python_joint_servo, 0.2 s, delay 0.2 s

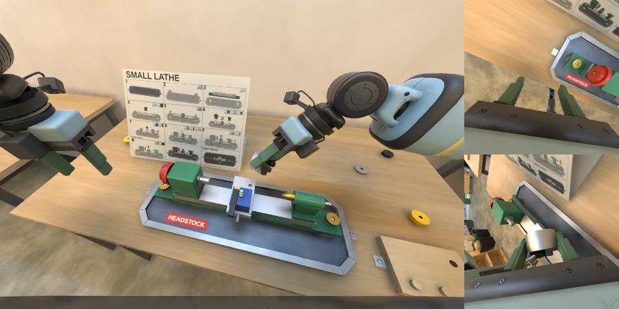R joints 116 47 -79 114 111 -65 30, 446 -76 157, -5 63 -78, 56 -63 -54, 54. L joints 139 65 -90 123 108 -101 -120, 397 298 192, 1 0 -100, 1 -100 0, 69. Torso joints 397. Base. Head 0 46. Camera 198 0 441, 69 0 -72, 0 -100 0
right.servo_j([2.019, 0.817, -1.371, 1.998, 1.944, -1.139, 0.523])
right.gripper.move(0.054)
left.servo_j([2.430, 1.141, -1.567, 2.153, 1.888, -1.766, -2.091])
left.gripper.move(0.069)
torso.move(0.397)
base.move(0.000, 0.000, 0.000)
head.move(0.001, 0.809)

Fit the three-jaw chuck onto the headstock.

right.servo_j([2.101, 0.652, -1.376, 2.113, 1.715, -1.106, 0.386])
right.gripper.move(0.044)
left.servo_j([2.428, 1.142, -1.568, 2.155, 1.886, -1.763, -2.091])
torso.move(0.398)
